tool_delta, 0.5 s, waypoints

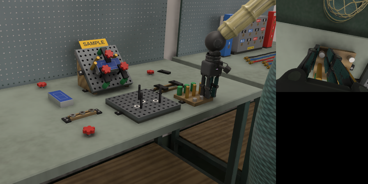R 330 452 1195, -1 100 1, -85 0 -52, 26. Base. Camera 489, 1 36 93, 100 -3 0

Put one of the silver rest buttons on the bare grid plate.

R500500500499499500474 B500500500
